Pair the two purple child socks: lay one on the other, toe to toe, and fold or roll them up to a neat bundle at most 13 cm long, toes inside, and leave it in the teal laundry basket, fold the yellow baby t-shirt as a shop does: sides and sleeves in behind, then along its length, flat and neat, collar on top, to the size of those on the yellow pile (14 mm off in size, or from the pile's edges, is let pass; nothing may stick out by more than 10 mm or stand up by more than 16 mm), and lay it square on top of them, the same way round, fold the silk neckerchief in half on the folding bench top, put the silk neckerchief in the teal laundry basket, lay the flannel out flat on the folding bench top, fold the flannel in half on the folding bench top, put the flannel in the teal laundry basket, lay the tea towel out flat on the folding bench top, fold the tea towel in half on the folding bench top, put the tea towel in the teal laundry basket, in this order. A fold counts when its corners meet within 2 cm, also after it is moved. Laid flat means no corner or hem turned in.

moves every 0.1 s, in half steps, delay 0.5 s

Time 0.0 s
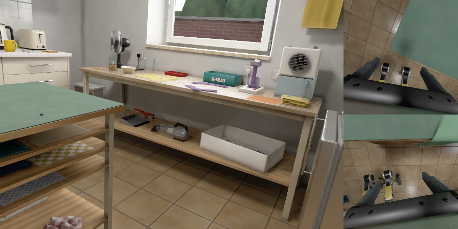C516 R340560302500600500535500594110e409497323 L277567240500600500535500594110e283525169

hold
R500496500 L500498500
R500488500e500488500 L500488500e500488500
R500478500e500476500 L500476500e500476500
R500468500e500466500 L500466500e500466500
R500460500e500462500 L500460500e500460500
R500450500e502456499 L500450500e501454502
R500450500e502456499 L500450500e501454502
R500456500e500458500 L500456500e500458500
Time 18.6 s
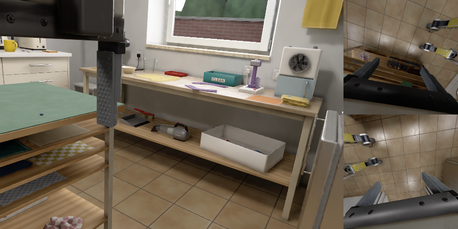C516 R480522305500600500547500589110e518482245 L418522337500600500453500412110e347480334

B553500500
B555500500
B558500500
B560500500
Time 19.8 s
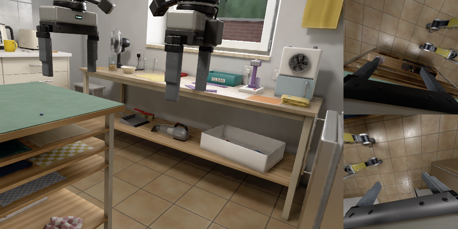C516 R512522368500600500546500589110e551482308 L450522400500600500454500411110e379480397

B575500500
B576500500
B576500500
B576500500
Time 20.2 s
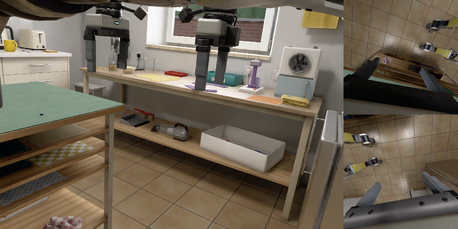C516 R528522399500600500546500589110e565482336 L466522431500600500454500411110e393480424

B576500500
B577500500
B577500500
B577500501
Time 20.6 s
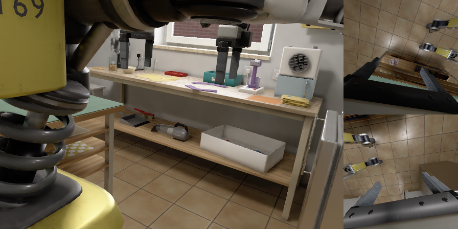C516 R542522424500600500546500589110e580482365 L479522456500600500454500411110e408480453

B577500501
B576500500
B575500500
B574500500
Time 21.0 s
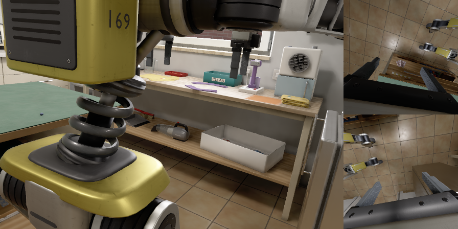C516 R559522457500600500546500589110e595482394 L497522490500600500454500411110e424480483

B574500500
B573500500
B571500500
B570500500
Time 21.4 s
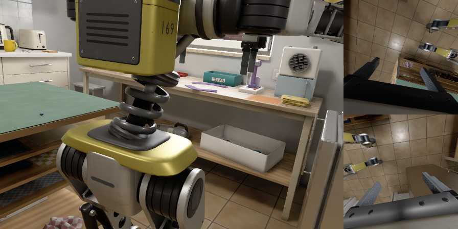C516 R572522483500600500546500589110e610482424 L510522515500600500454500411110e439480512

B568500500
B566500501
B564500501
B563500500
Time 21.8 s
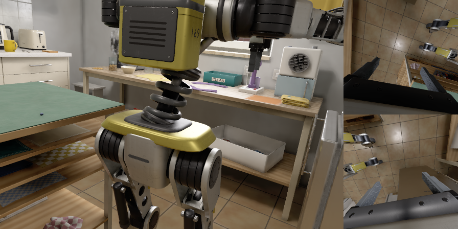C516 R587522511500600500546500589110e625482452 L524522543500600500454500411110e453480540

B561500500
B558500500
B556500500
B553500500
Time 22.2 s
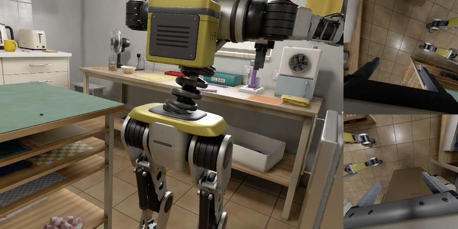C516 R600522537500600500546500589110e638482478 L537522569500600500454500411110e466480566

B551500500
B548500500
B545500500
B542500500
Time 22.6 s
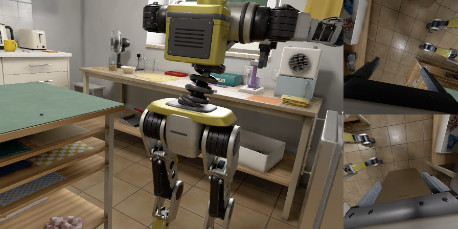C516 R611522560500600500546500589110e650482500 L549522592500600500454500411110e478480588

B539500500
B536500500
B533500500
B529500501
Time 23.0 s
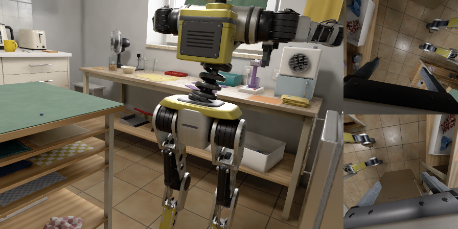C516 R621522579500600500546500589110e659482519 L559522611500600500454500411110e488480607

B526501501
B523500500
B519500499
B516500500
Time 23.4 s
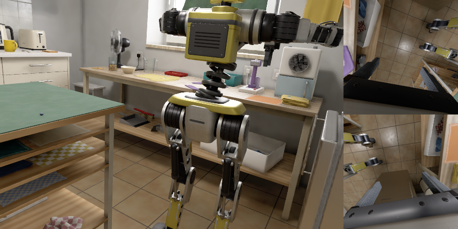C516 R628522593500600500546500589110e667482533 L566522625500600500454500411110e495480621

B512500500
B509500500
B505500500
hold
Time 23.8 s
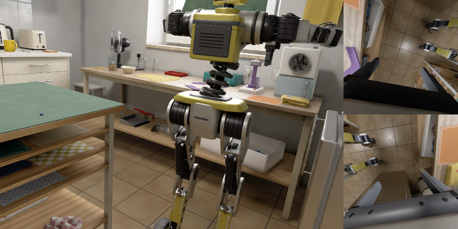C516 R633522602500600500546500589110e671482542 L571522634500600500454500411110e499480630

hold
hold
hold
hold
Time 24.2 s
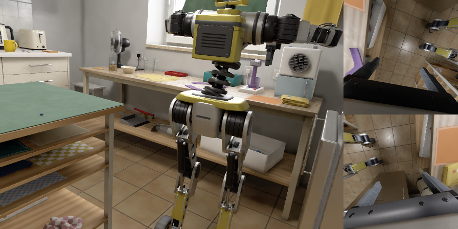C516 R635522605500600500546500589110e673482546 L572522637500600500454500411110e501480634

B501500502
B502500508
B504500516
B507500525
R498500501 L498500501 B510500533
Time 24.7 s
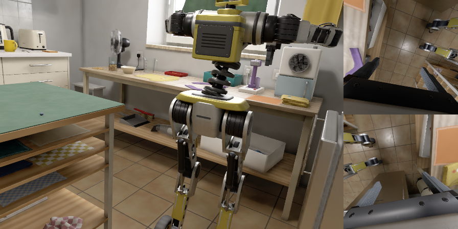C516 R634522605500600500546500589110e673482546 L572522637500600500454500411110e501480634

B512501541
B513501548
R498500501 B515501554
B517501560
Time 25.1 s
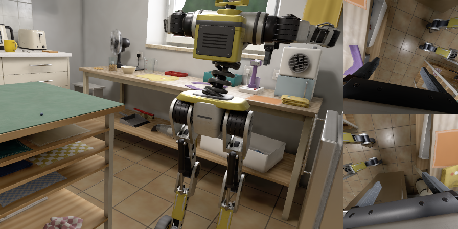C516 R632522610500600500542500591110e673482553 L568522639500600500458500409110e497480633

B519501566
R498500501 L497502500 B520501571
B521501575
B521502578
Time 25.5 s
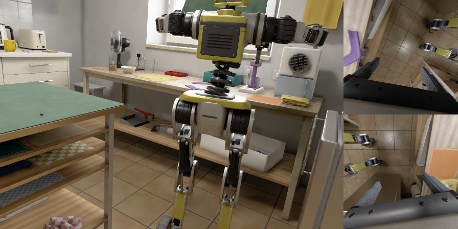C516 R621522626500600500529500596110e669482575 L553522646500600500471500404110e484480629

B522502581
B523502583
B524501583
B523501583
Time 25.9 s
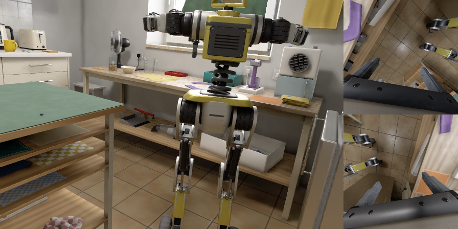C516 R601522646500600500508500600110e659482606 L531522651500600500492500400110e466481620

B523502582
B523502581
B522502578
B521502575
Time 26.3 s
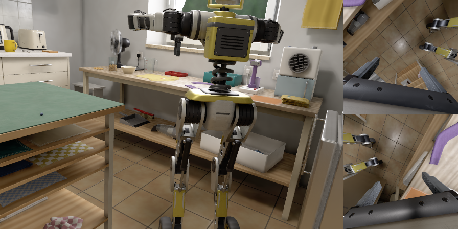C516 R572522663500600500483500599110e639482639 L504522651500600500516500401110e449481605

B519501571
B518501566
B517501560
B516501554
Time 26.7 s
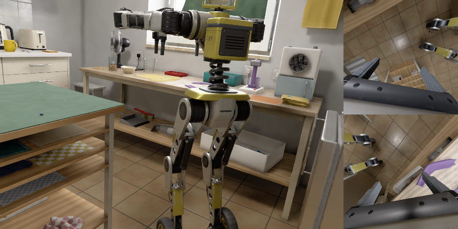C516 R541522673500600500460500592110e612482665 L477522644500600500540500408110e435481587

B513500548
L501498502 B511500541
R503500500 B509500533
B507500525
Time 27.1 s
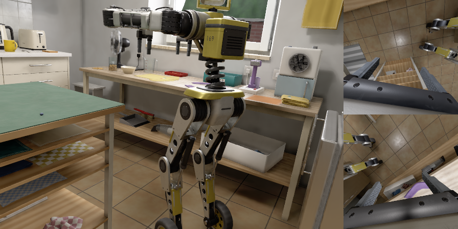C516 R515522675500600500442500582110e585482682 L458522634500600500557500418110e428481569

B505500517
R503500500 L501500502 B502500508
B504500502
B512500500
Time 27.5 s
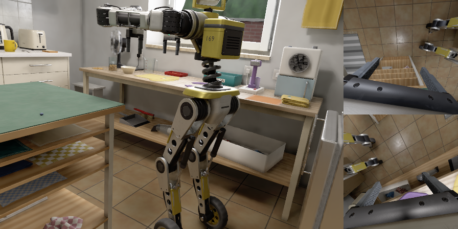C516 R498522673500600500433500574110e567482689 L447522626500600500567500426110e425480558

R498500501 B524500500
B536500500
B546500500
B554500500
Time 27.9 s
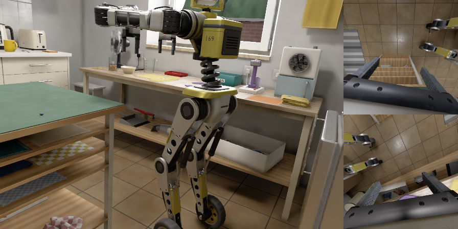C516 R494522673500600500430500572110e562482691 L444522624500600500570500428110e425480556

B560500500
B564500500
B566500500
B565500500
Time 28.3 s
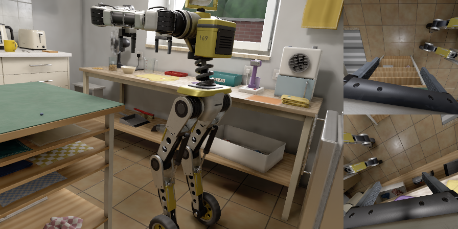C516 R484522683500600500430500572110e552482701 L434522634500600500570500428110e415480566

B562500500
B556500500
B549500500
B540500500
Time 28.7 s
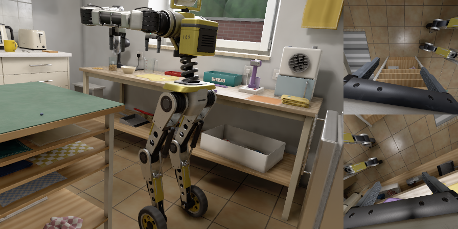C516 R465522703500600500430500572110e533482721 L415522654500600500570500428110e396480585

B530500500
B518500500
B507500499
B501500496
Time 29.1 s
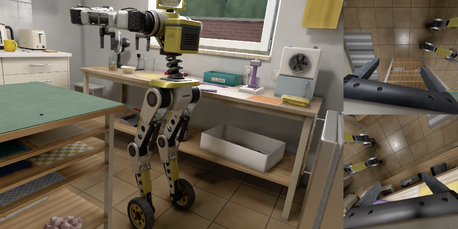C516 R447522721500600500430500572110e516482738 L397522672500600500570500428110e378480603

B502500489
B505500481
B508500473
R501500502 L501500502 B509500465
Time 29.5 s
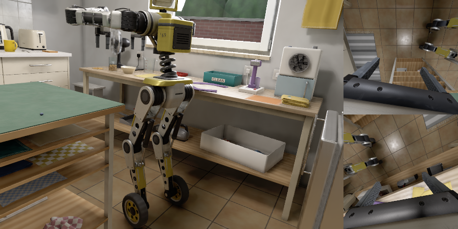C516 R441522727500600500430500572110e510482745 L391522678500600500570500428110e372480610

B511500458
L501500502 B513500451
B515499445
R501502502 B516499440
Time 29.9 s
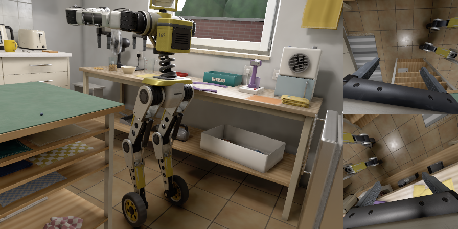C516 R445522731500600500434500575110e515482745 L393522684500600500566500425110e370480617

B517499435
B518499430
B519499426
L501500502 B520498422
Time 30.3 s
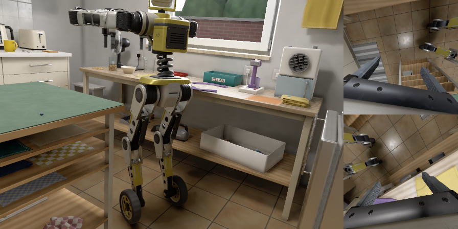C516 R458522740500600500446500584110e529482745 L399522702500600500554500416110e367480639

B520498419
B521498418
B521499417
L500500500 B522499416
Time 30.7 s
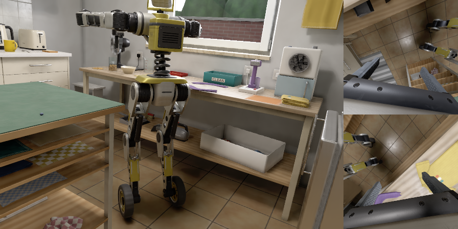C516 R481522752500600500467500594110e548482741 L415522729500600500533500406110e368480671

B522498416
B521498417
B521498419
B520499421
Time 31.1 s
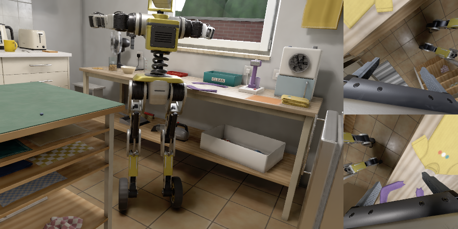C516 R508522759500600500491500600110e570482731 L438522753500600500509500400110e378480707

B519499424
B518499428
B518499433
B516499438
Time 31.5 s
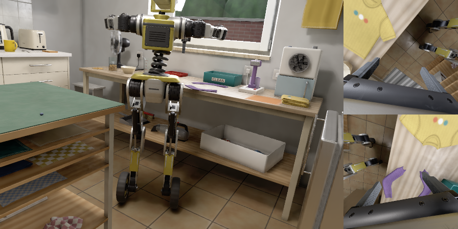C516 R532522759500600500513500599110e589482716 L463522768500600500487500401110e397480741

B515499443
L499500498 B513499449
B511499456
B509500463
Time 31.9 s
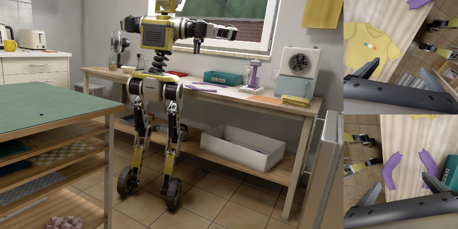C516 R556522753500600500534500594110e601482699 L490522777500600500465500406110e420480765

L497500500 B508500470
R498498501 B506500477
B504500485
R498500501 B502500493
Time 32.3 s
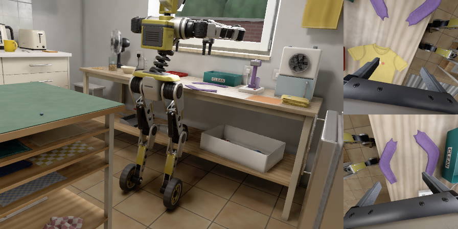C516 R572522746500600500549500587110e608482686 L511522780500600500451500413110e440480779

L497498500
B502500500
B505500500
B507500500
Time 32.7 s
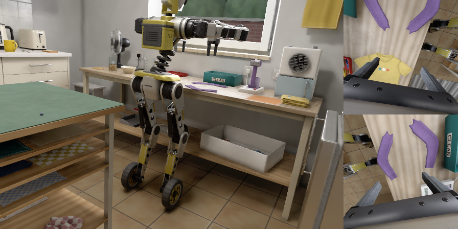C516 R579522742500600500555500583110e611482679 L520522781500600500445500417110e449481785

B508500500
B509500500
B510500500
B510500500
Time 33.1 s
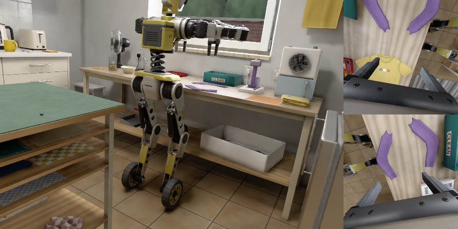C516 R579522743500600500555500583110e611482680 L520522781500600500445500417110e450480786

B509500500
B508500500
B506500500
B504500499
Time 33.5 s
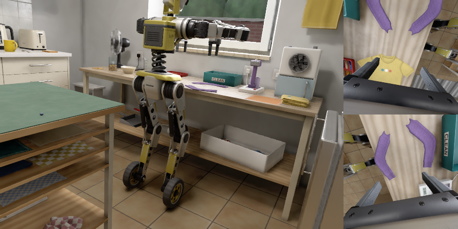C516 R582522747500600500555500583110e613482683 L523522785500600500445500417110e452480789

hold
hold
hold
hold
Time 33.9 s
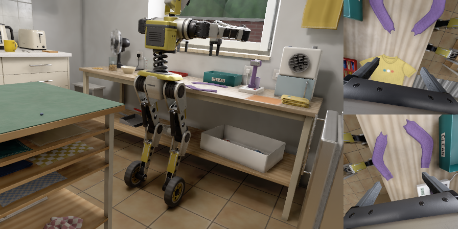C516 R583522750500600500555500583110e615482686 L525522788500600500445500417110e454480792

hold
hold
hold
hold
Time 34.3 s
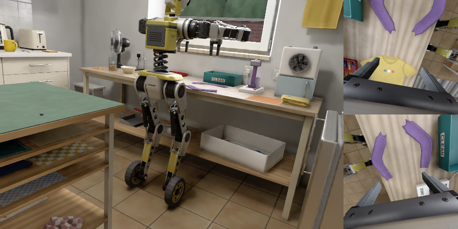C516 R583522750500600500555500583110e615482686 L525522788500600500445500417110e454480792

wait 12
R511512507500498500494 L513512500500496500494
R521526516502496499485 L527526501502490499485
R532538523503494500500 L538538502502486499500
R536542527504492499490 L542542503503482497490
R540546529503492497500 L545548501504480499500
R541552530503490497490 L550552500504480499490
R544556531504490499500 L554554502503480497500
R543558532504490499489 L554558502503480497489
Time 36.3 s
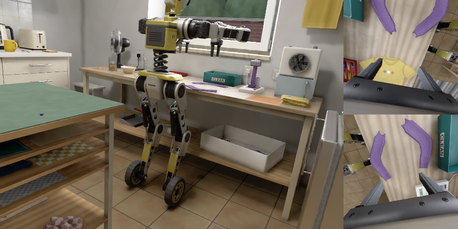C516 R586526752500600501554499584095e615484686 L529526788501600501449501414095e458483792

R541558533503490497500 L551560501503480497500
R540558532503490497492 L549558503503480497492
R536558527504492499500 L545556501503482497500
R532554525504492499494 L543554501503484497494
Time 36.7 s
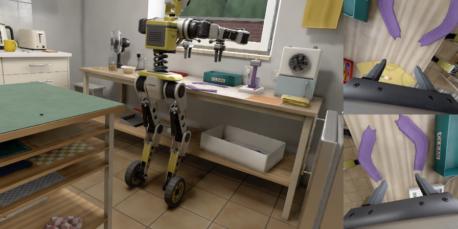C516 R595536758501600503548497588075e615489687 L539536788501600503462503408075e468488791

R524550522503494497500 L534550500502486499500e531518484
R517546517502494499496 L526548499502490499496e530516485
R510544512502494499500 L523544499502492499500
R508544509502496499496 L519544497500494500496
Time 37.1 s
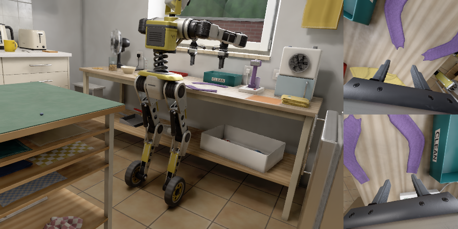C516 R604549765502600505541495591056e612494691 L550549789502600505476506403056e478494788

R506546508500498500500 L514544498500496500500
R505544509500496500497 L513546500502496499497
R504544507e488512513 L513544500503496500500
R504540507500498500500 L512540498501496502500
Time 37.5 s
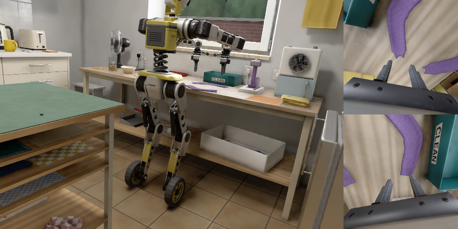C516 R609560769502600507536493593046e610498694 L557560788502600507485507401046e485498784

R504536505500498500500 L510536499500496500500
R501532504500496500497 L507532499500496500497
R501522504 L504522499
R501512502 L504512499
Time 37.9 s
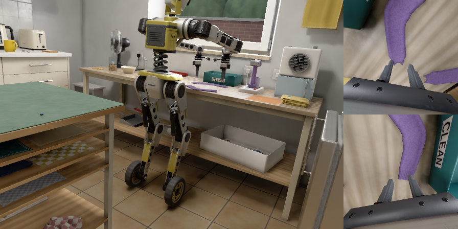C516 R610570771502600507534493594039e607502696 L560570788502600507489508401039e489503780

R501506502 L503506500
hold
R500500500
hold
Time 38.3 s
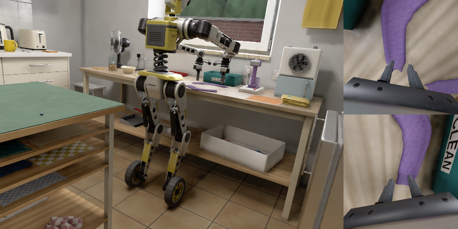C516 R611577772502600507532493595036e604505699 L562577788501600508492508401036e492506777

hold
R500504500 L500504500
R500508500 L500510500
R500514500 L500516500
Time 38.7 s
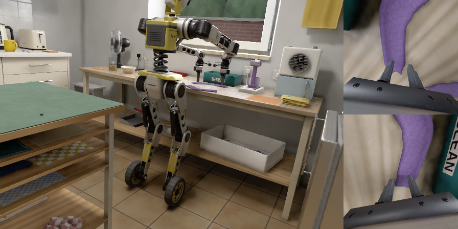C516 R611578772502600507532493595036e604505699 L563578788501600508492508401036e492507777

R500516500 L500516500
R500518500 L500516500
R500518500 L500516500
R500514500 L500514500
